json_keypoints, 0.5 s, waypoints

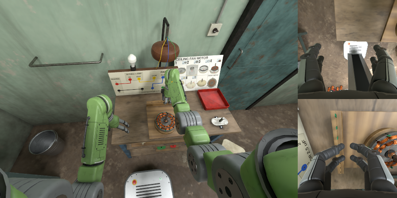R 612 -198 102, -1 2 -100, -100 -2 1, 12, tips 18 -14 146, 18 14 146, -18 15 147, -18 -14 146. L 381 159 187, 0 0 -100, 0 -100 0, 126, tips 18 74 147, 18 -74 147, -18 -74 147, -18 74 147. Base. Camera 107 -8 825, 59 -6 -80, -11 -99 0
{"right": {"points": [613.6, -200.0, 221.6, 628.6, -197.4, 101.5, 596.3, -198.1, 101.8], "thumb": [18.1, -14.0, 146.2], "index": [18.4, 14.3, 146.4], "middle": [-18.4, 14.6, 146.7], "ring": [-18.4, -14.0, 146.3]}, "left": {"points": [381.3, 159.0, 307.3, 381.1, 86.1, 187.2, 381.1, 232.2, 187.4], "thumb": [18.4, 74.0, 146.6], "index": [18.4, -74.1, 146.5], "middle": [-18.4, -74.1, 146.5], "ring": [-18.4, 74.1, 146.5]}, "base": [0.0, 0.0, 0.000]}

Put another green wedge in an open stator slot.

{"right": {"points": [643.3, -182.4, 196.7, 659.7, -182.7, 76.8, 627.3, -182.3, 76.7], "thumb": [18.1, -14.1, 146.1], "index": [18.4, 14.4, 146.3], "middle": [-18.4, 14.7, 146.6], "ring": [-18.4, -14.1, 146.3]}, "left": {"points": [381.5, 159.4, 307.0, 381.2, 86.4, 187.0, 381.1, 232.5, 187.1]}, "base": [0.0, 0.1, 0.000]}
